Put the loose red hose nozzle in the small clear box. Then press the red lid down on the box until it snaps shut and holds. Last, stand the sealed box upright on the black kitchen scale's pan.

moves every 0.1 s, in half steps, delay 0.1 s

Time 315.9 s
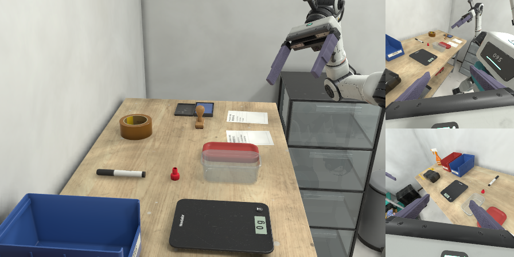C526 R560576482454557433441537572128e618604550 L602579363472549583584471546128e683589308

hold
R488508498503504499500
R469520498506510500500
R446536497511516497500
R423548496514524496460
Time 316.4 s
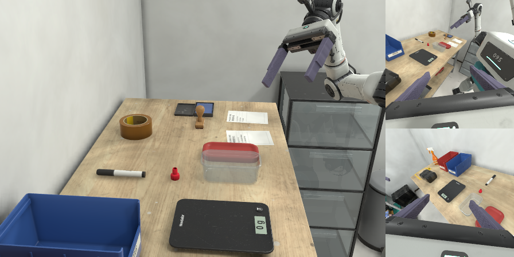C526 R555579481451560437445535576128e619603550 L602579363472549583584471546128e683589308

R411556494516528497460e482466504
R407560495518528497460e471464505
R406560496520528498468e461456504
R408560497520530498500e446452497
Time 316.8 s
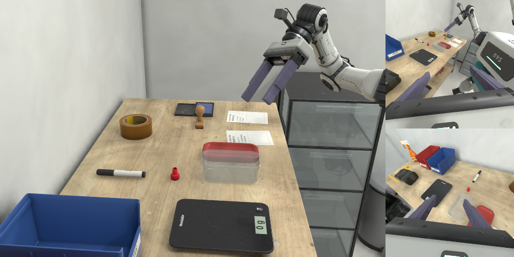C526 R536592480442569456463526589088e615596551 L602579363472549583584471546128e683589308

R409558495518530497500
R408558497518530497500
R408558497518530497500
R409558495518530497500
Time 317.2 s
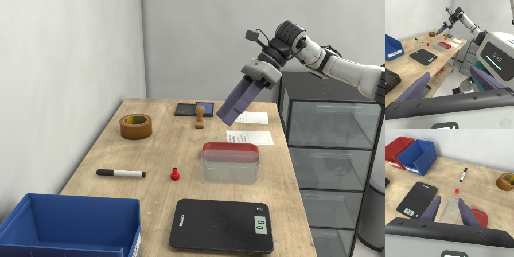C526 R516605480437575479484513598056e601585550 L602579363472549583584471546128e683589308

R413560496518530497500
R417564498517526499500
R433568499513518500500
R456572500
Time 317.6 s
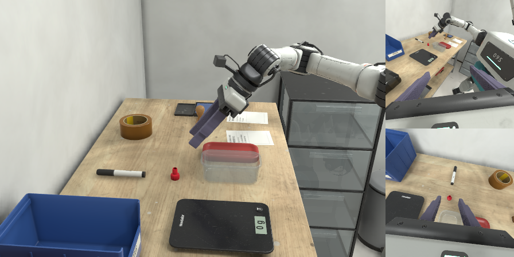C526 R497618479437578501504501600056e582580541 L602579363472549583584471546128e683589308

R474560502
R485540501
R494522500
hold
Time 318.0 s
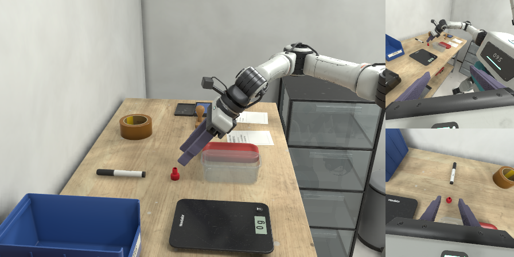C526 R492630479437578504506500600056e578580538 L602579363472549583584471546128e683589308

R499500502
hold
hold
R492510499
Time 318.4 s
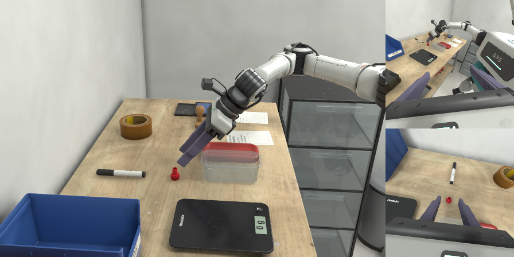C526 R492630479437578504505500600056e578580538 L602579363472549583584471546128e683589308

R481526500
R472544501
R468554502500502500500
R474550502
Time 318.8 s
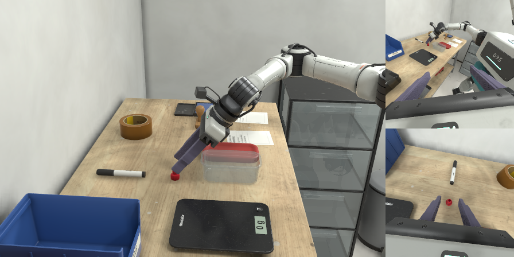C526 R487637480437578504506500600056e576580537 L602579363472549583584471546128e683589308

R487536500
R498520499
hold
hold
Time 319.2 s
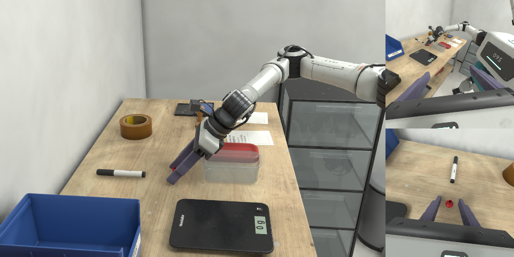C526 R485644479437578504506500600056e573581535 L602579363472549583584471546128e683589308

R499500502500500500463
hold
R500500500
hold
hold
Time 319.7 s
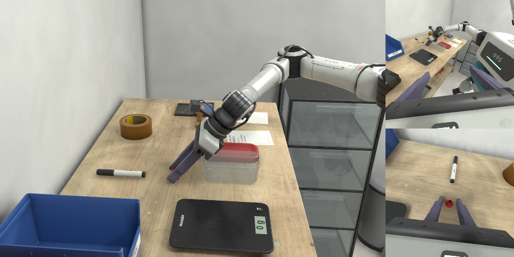C526 R485644480437578504506500600031e573581535 L602579363472549583584471546128e683589308

hold
hold
R500500500500500500494
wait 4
R502480501
R504458501
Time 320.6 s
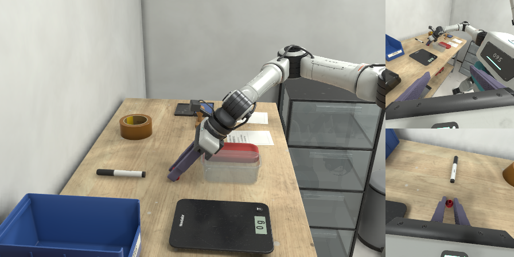C526 R485644480437578504506500600024e573581535 L602579363472549583584471546128e683589308

R510434501499500497500
R521420501499502497500
R547428503
R571446507501502496500e528502524
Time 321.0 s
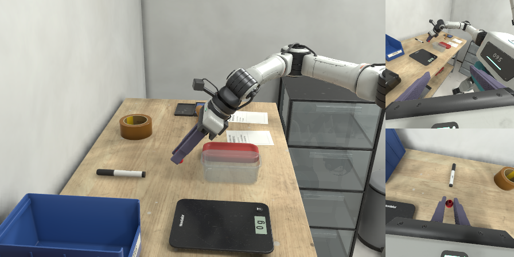C526 R489629480438578504507501600024e575580536 L602579363472549583584471546128e683589308

R588474508e534504526
R595498506499502496500e543504529
R587508506e542502526
R572510505499502496500
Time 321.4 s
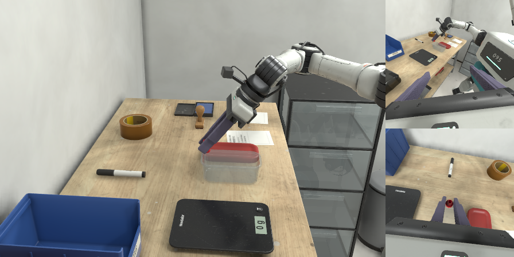C526 R508624481439579505508500600024e584580542 L602579363472549583584471546128e683589308

R551510504
R531506502
R515502501
hold
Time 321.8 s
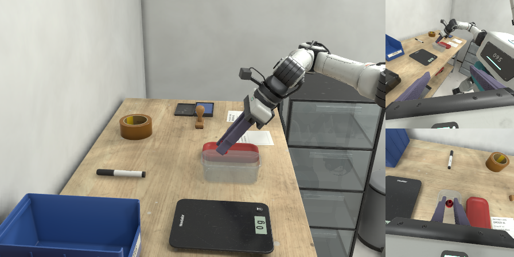C526 R518625482441580505509501600024e590580546 L602579363472549583584471546128e683589308

hold
hold
R500516500
R500532500
R500548500
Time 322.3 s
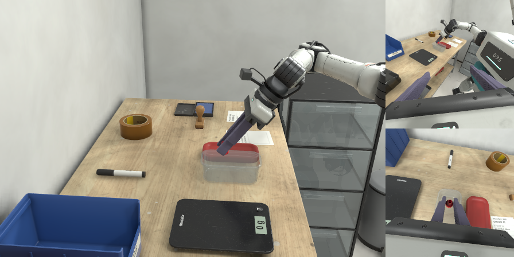C526 R518626482441581505509500600024e590580546 L602579363472549583584471546128e683589308

R501558498500502500500
R501556498
R501546498
R500534500
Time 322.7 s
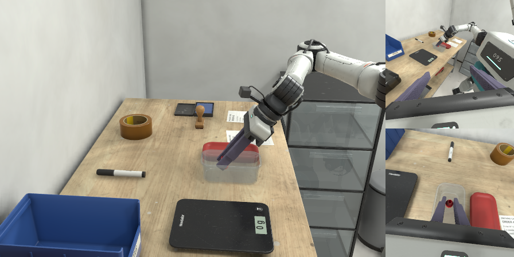C526 R518638482441581506510500600024e590579546 L602579363472549583584471546128e683589308

R499522502500500500510
R500510500500500500507
hold
hold
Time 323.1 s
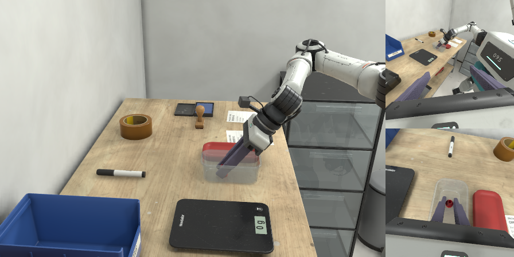C526 R518643482441580506510500600024e589579545 L602579363472549583584471546128e683589308

hold
hold
hold
hold
R502478501
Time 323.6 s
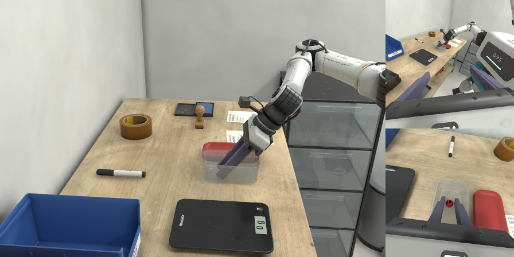C526 R518643481441580506510500600031e589579545 L602579363472549583584471546128e683589308

R504452501501500498500e507508504
R508424501e507514504
R511410506
R520432536501500498500
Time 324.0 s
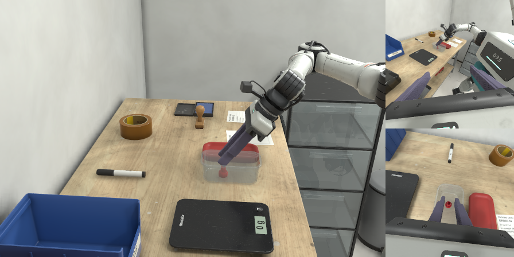C526 R519631482441581505510500600031e590580546 L602579363472549583584471546128e683589308

R532466570501500496540
R538494590499500497540
R538508595499500497540e627516529
R536512590501500498540
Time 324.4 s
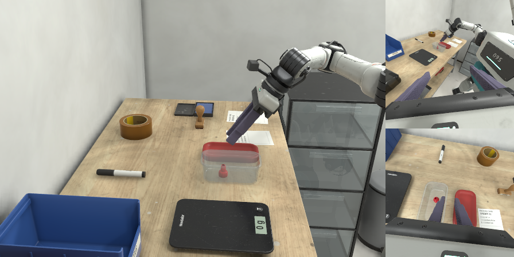C526 R526624497443582505509500600038e606582551 L602579363472549583584471546128e683589308

R530510575501500498540
R522508554501500498540
R512506533500500500540
R505502516500502500531
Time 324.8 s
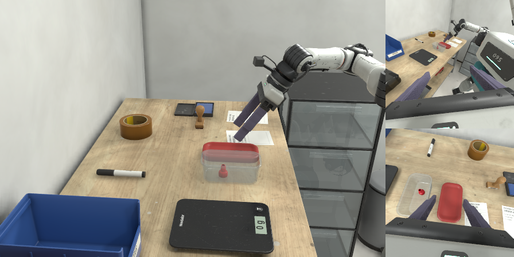C526 R532626512444583505509500600098e628584553 L602579363472549583584471546128e683589308

hold
R500500500
hold
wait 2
R494514500
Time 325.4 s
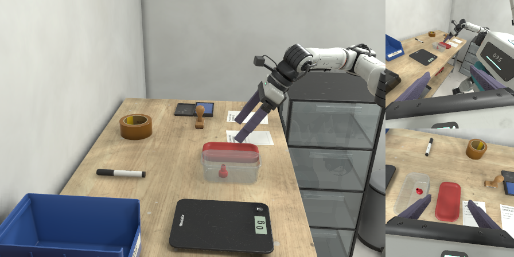C526 R533626513444583505510500600118e630585553 L602579363472549583584471546128e683589308

R487530502
R478546503e485510499
R474554502
R478554501
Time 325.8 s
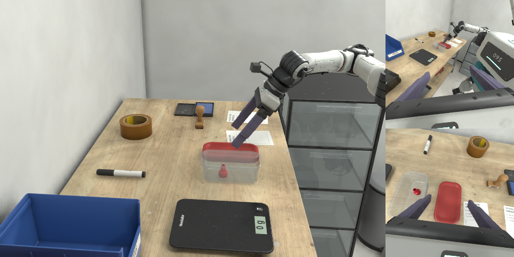C526 R530633513444583505510500600118e628585553 L602578363472549583584471546128e683589308

R487548500
R494532500
R497520501
R500510500500498500500
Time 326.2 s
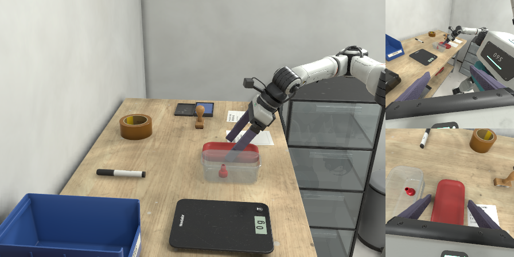C526 R526643514444583505510500600118e626586553 L602579363472549583584471546128e683589308

hold
hold
R500500500500500500469
hold
hold
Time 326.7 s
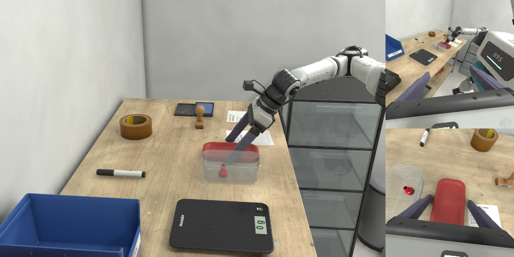C526 R526644514444583505509500600118e626586553 L602579363472549583584471546128e683589308

hold
hold
hold
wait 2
R500478500501500498500
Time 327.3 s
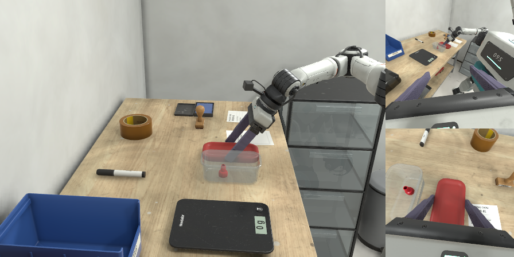C526 R526644514444583505509500600097e626586553 L602579363472549583584471546128e683589308

R500454500499502496500e487496500
R500428494499500491500e473496499
R499410483499500489500e456488500
R495416456499500489500e422480493
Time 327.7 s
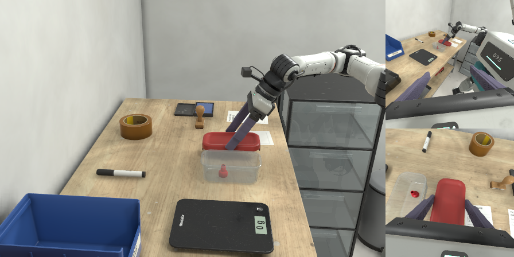C526 R526632513448585504509500600097e623585553 L602578363472549583584471546128e683589308

R490438429500500487500
R484466408499500489500
R483490399499500489500
R485500406499500491500
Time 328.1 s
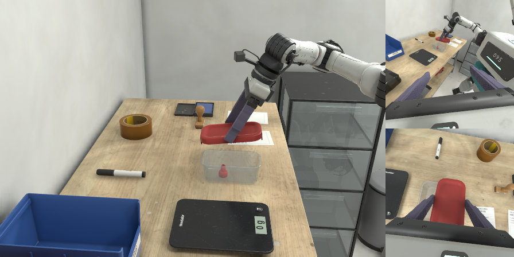C526 R524621496455589504509500600097e603581551 L602579363472549583584471546128e683589308

R487506420498500493500
R492514449499500496500
R497518478
R499512496
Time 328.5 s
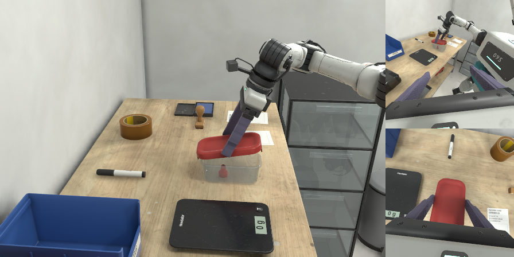C526 R521623482460592504510500600097e584579543 L602579363472549583584471546128e683589308

hold
hold
R503510499
R503518499
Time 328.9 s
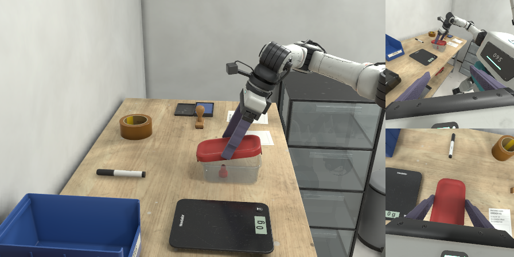C526 R521624481460591504509500600097e584579543 L602579363472549583584471546128e683589308

R506514500501500498500
R509506499
R511504499500500500500
R508506501499500504500
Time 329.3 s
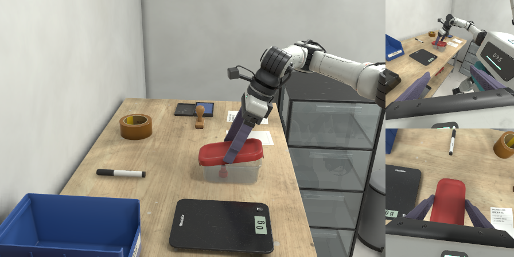C526 R523627481460592504509500600097e585579543 L602579363472549583584471546128e683589308

R506510500501500509500
R504512499502500513500
R504512499501500515500
R504508499500500513500
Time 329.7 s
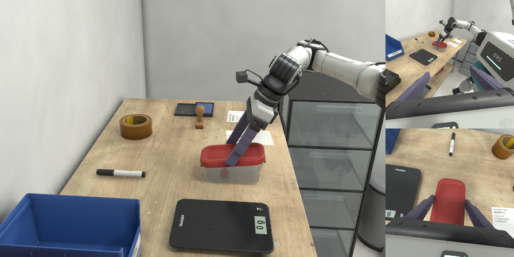C526 R524629481453588505510500600097e588578544 L602579363472549583584471546128e683589308

R504506499501500509500e510506508
R504504499500500506500
R504504499500500506500
R504506501500500506500
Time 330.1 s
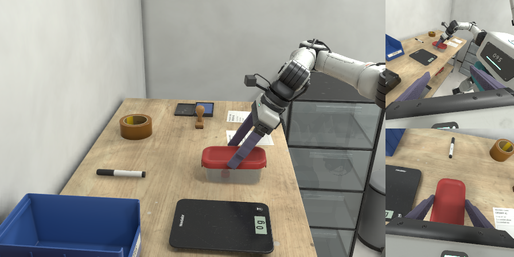C526 R525630481447585505509500600097e591579546 L602579363472549583584471546128e683589308

R502512501
R500516500
R503520499499500496500
R503526499501500492500
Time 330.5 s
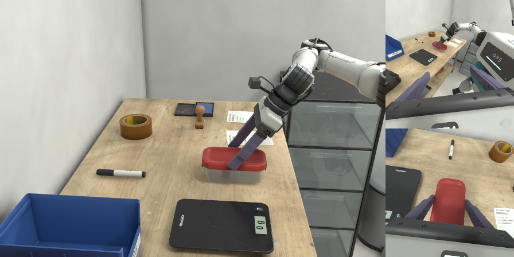C526 R525631481444583505509500600097e592579547 L603578363472549583584472546128e683589308

R504530501
R503532499499500491500
R503530499
R503528499
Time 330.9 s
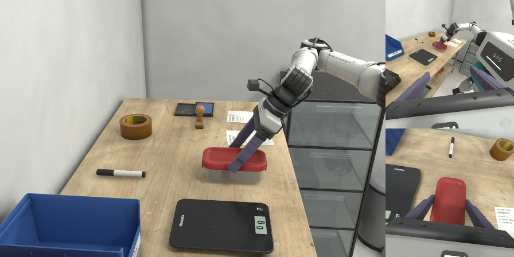C526 R526633481446584505510500600098e592578546 L603579363472549583584472546128e683589308

hold
R502520501
R502510501
R502500501501500498500
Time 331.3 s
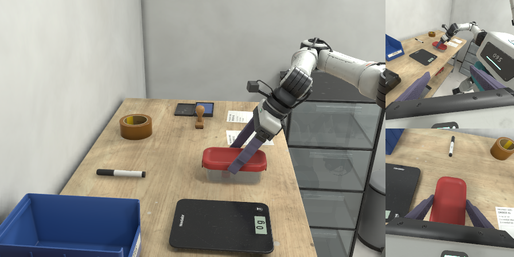C526 R526634481446584505510500600097e592578546 L603579363472549583584472546128e683589308

R500484500501500503500
R500466500
R498454499
R498456499499500502500
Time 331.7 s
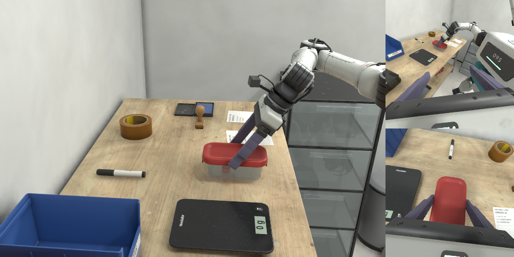C526 R526629481445583505510500600097e591579546 L602579363472549583584471546128e683589308

R500466500
R502480501
R500490500
hold
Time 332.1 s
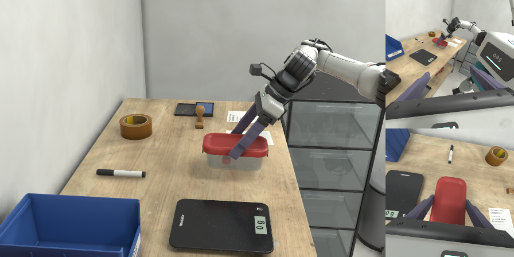C526 R526623481445583505510500600097e591579546 L602578363472549583584471546128e683589308

hold
hold
R494498479
R487494456
R479492430501500498500
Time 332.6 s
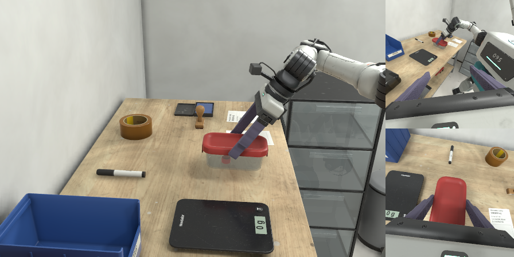C526 R525622479444583505510500600097e589579545 L602578363472549583584471546128e683589308

R473492411
R470494400
R470496400500498500500
R470500400e427500408 Le500500500
